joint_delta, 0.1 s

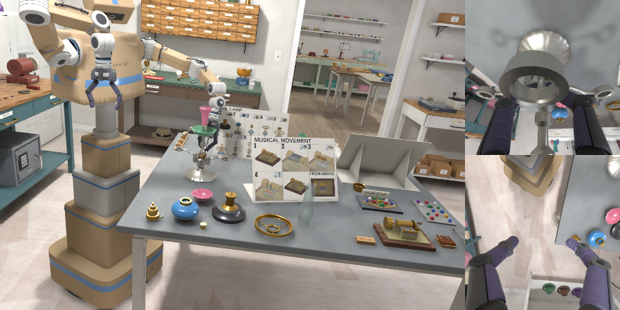R joints 142 42 -121 129 -72 32 142, 304 -283 390, 0 0 -100, 86 50 0, 77, tips 0 -47 146, 0 47 147. L joints 77 24 -99 55 -53 18 -43, 499 175 138, 6 -45 -89, 98 20 -3, 7, tips 0 11 145, 0 -12 146. Torso joints 588. Base. Camera 1364 -1264 766, -41 84 -36, 87 48 10

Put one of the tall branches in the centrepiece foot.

R500500500501500500501501t500500500i500500500 L497490497486504503498493t500475486i500537477 B500500500
